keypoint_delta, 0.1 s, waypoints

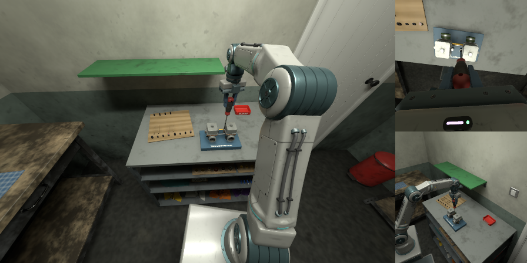R 160 384 565, 1 100 -5, 96 1 27, 31. Camera 672, 0 72 69, 100 0 0

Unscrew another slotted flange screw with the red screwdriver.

R493501495531500485485500524
